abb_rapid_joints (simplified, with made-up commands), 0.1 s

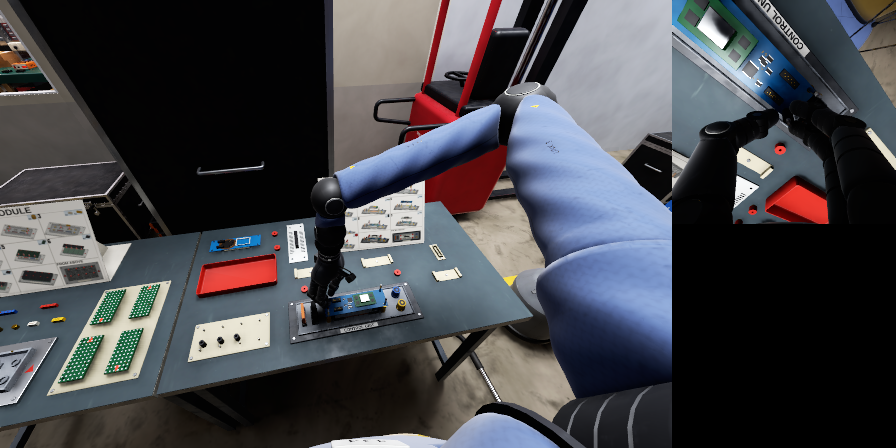R joints 96 31 -114 125 -66 -5 52, 547 -76 80, -6 6 -100, -63 77 9, 12, tips 0 -18 176, 15 16 178, -15 17 178. Torso joints 801. Base. Head -12 43. Camera 138 -22 772, 71 -14 -68, -20 -98 0
MoveAbsJ [95.5,30.9,-114.1,125.4,-66.2,-5.2,52.4], v10, fine, tool0;
g_MoveTo 12.3;
Set_thumb [0.0,-18.2,176.2];
Set_index [15.2,16.4,177.8];
Set_middle [-15.2,17.0,178.0];
Set_torso [801.1];
Set_base [0.0,0.0,0.0];
Set_head [-11.5,42.9];

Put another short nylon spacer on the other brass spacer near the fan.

MoveAbsJ [96.6,31.2,-113.2,126.3,-67.0,-3.9,53.2], v80, fine, tool0;
g_MoveTo 12.5;
Set_thumb [0.0,-17.7,176.2];
Set_index [15.2,17.1,178.0];
Set_middle [-15.2,17.7,178.0];
Set_head [-11.7,43.0];
